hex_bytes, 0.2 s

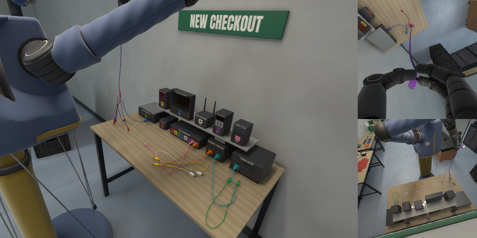R -380 104 1311, -32 83 45, -94 -22 -25, 0, tips 0 -14 158, 15 5 160, -15 12 160. Base. Camera 787, 3 45 89, 100 -6 0

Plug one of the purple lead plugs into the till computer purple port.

7AB8287607FA8056D8FFF800800800800800800800800800800800800
